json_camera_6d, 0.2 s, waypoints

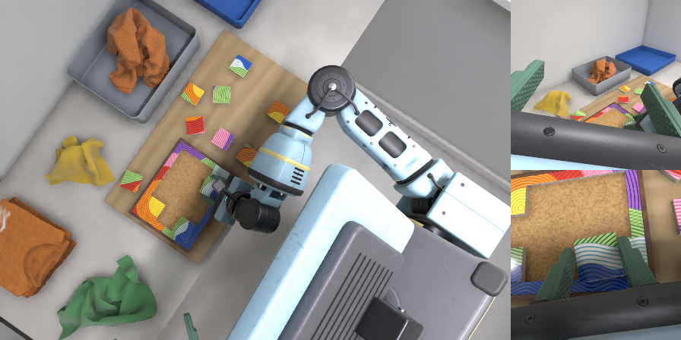R -117 48 921, -60 -26 75, 45 -89 5, 49. L -171 273 576, -29 -95 13, 93 -25 28, 110. Base. Camera 993, 1 -6 -100
{"right": {"position": [-0.117, 0.048, 0.921], "rotation": [-0.654, -0.374, -0.658, 0.455, -0.889, 0.053], "gripper": 0.049}, "left": {"position": [-0.171, 0.273, 0.576], "rotation": [0.229, -0.201, -0.952, 0.929, -0.249, 0.275], "gripper": 0.110}, "base": [0.000, 0.000, 0.000]}

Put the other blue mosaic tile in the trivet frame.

{"right": {"position": [-0.133, 0.070, 0.927], "rotation": [-0.610, -0.441, -0.659, 0.545, -0.836, 0.055], "gripper": 0.044}, "left": {"position": [-0.171, 0.273, 0.576], "rotation": [0.229, -0.200, -0.953, 0.929, -0.248, 0.275], "gripper": 0.110}, "base": [0.000, 0.000, 0.000]}
